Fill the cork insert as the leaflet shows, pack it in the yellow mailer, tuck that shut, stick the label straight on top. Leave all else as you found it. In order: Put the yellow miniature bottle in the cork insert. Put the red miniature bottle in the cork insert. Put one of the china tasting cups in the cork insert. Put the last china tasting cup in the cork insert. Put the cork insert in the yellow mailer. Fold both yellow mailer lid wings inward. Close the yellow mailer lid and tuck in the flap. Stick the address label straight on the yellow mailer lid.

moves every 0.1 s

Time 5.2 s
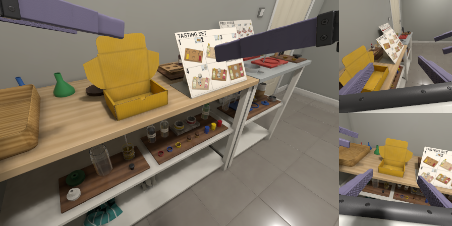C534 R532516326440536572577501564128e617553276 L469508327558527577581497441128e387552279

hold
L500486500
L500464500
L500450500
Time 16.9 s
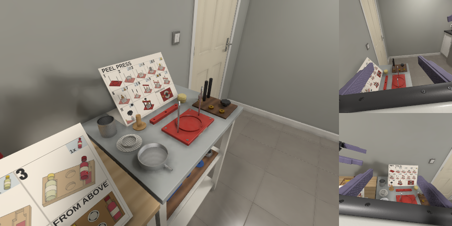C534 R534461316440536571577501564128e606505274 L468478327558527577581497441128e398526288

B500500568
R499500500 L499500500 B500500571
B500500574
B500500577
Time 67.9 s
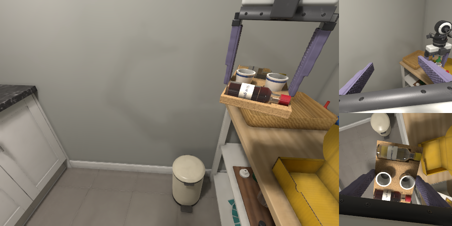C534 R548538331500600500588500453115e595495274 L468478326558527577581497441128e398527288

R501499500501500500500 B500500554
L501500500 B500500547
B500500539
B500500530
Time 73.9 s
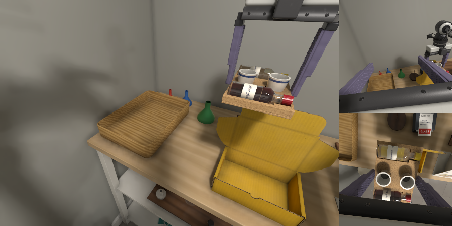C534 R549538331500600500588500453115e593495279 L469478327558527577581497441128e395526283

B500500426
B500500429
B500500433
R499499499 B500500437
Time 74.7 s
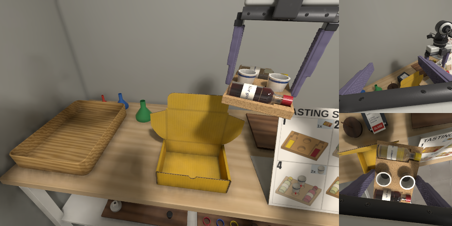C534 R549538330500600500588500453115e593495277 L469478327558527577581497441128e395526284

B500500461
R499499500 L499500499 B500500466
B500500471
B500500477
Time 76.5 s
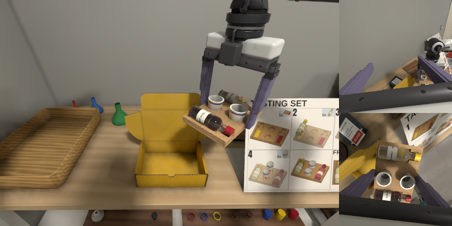C534 R533558331500600502565501424115e590498281 L469478327558527577581497441128e396526286

R471535501501518501500
R471535502501518501500
R471534502501518501500
R472534501501519501500e478504510
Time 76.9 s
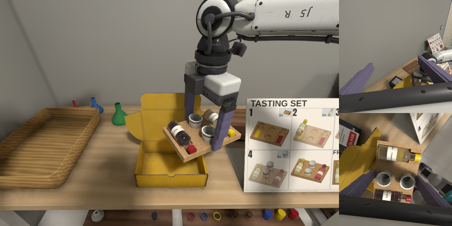C534 R522572332500600503545503411115e582501286 L469478327558527577581497441128e396526286

R472534501502519501500
R472533501502518501500
R471534502501518501500
R472534503501518501500
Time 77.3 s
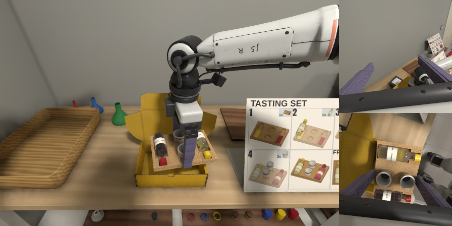C534 R507589333501600505515505401115e571504290 L469478327558527577581497441128e396526286

R477532509501514501500
R484528515501510501500
R491523522501506501500
R497518524
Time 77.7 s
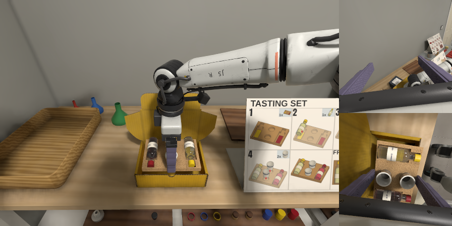C534 R501601340501600505501505400115e561512295 L469478327558527577581497441128e396526286

R500509515
R500502505
hold
hold
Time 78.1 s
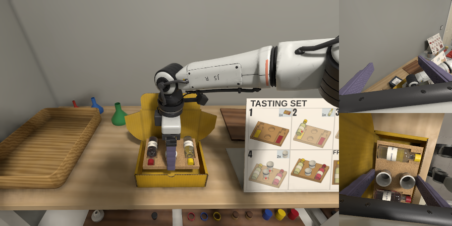C534 R501603343500600506501506400115e560515296 L469478327558527577581497441128e396526286

R500505500
R500512500
R500515500
R500514500499500499500
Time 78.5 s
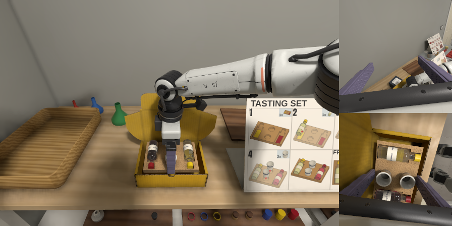C534 R501608343500600506501506400115e559517297 L469478327558527577581497441128e396526286

R500514500
R500514500499500500500
R500514500
R500512500499500500500
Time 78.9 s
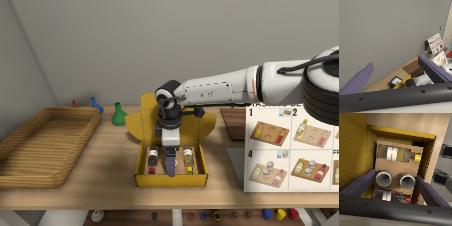C534 R501615343501600504501504400115e558522298 L469478327558527577581497441128e396526286

R500510500
R500509500
hold
hold
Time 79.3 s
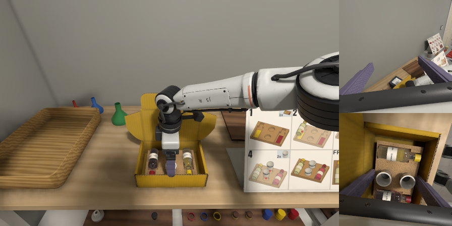C534 R501618343501600503501503400115e557524299 L469478327558527577581497441128e396526286

hold
hold
R500499500500500500509
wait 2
R500499499
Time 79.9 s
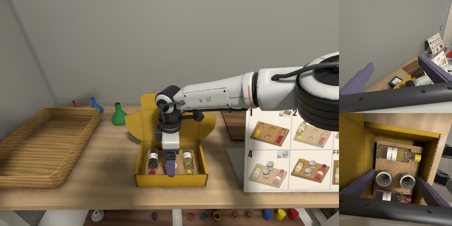C534 R501618343501600503501503400116e557524299 L469478327558527577581497441128e396526286

R500499499500500500509
R500499500500500500509
R500499500500500500509
R500499500500500500509
hold
R500499500500500500509
hold
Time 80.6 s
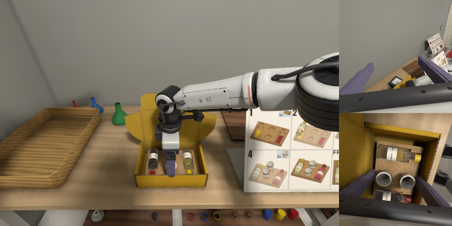C534 R501618343501600503501503400116e557524299 L469478327558527577581497441128e396526286

R500500500500500500510
R500500500500500500503
R500499499500500500497
hold
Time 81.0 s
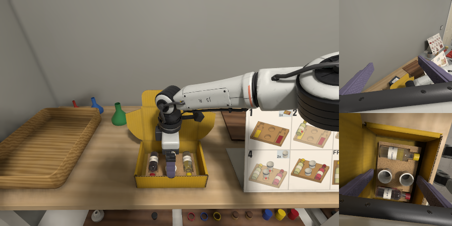C534 R501618343501600503501503400123e557524299 L469478327558527577581497441128e396526286

hold
R501500500
hold
R501500501500500500497
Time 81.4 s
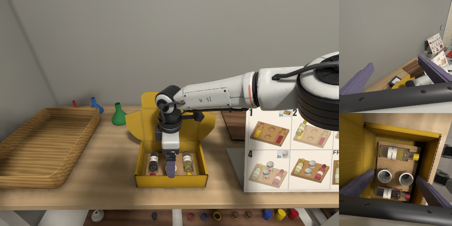C534 R501618343501600503501503400121e557524299 L469478327558527577581497441128e396526286

hold
R500500500
R500500500500500500509
R500500500500500500497
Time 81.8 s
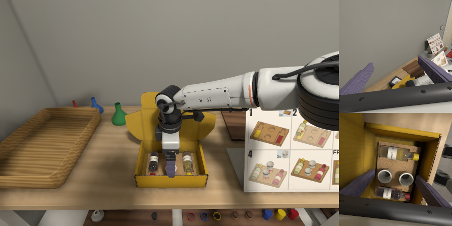C534 R501618343501600504501504400118e557524299 L469478327558527577581497441128e396526286

R500501500
hold
R500500500
R500500500
hold
